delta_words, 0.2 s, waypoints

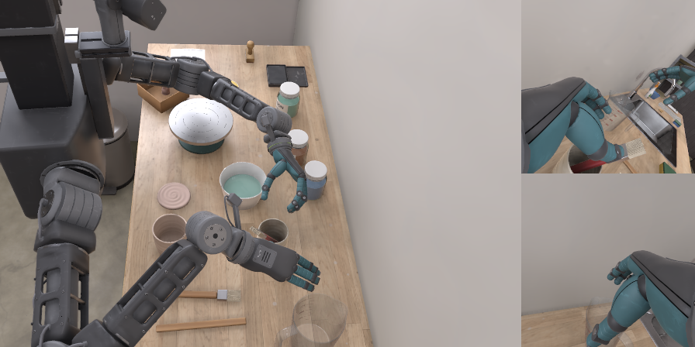R 135 965 559, 41 87 26, 84 -25 -48, 91, tips 15 -6 125, 21 100 126, 4 100 125, -13 100 122. L 118 1038 784, -41 38 -83, -89 3 45, 55, tips 15 -12 125, 21 -82 126, 4 -82 126, -12 -82 121. Base. Camera 1249, 5 77 64, 100 -7 0

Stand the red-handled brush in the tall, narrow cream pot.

R right 0 close 1i500501500m500500500r500500500 L left 4 up 27 away 23 tipaway 0 open 1t500500500i500499500m500500500r500500500 B500500500
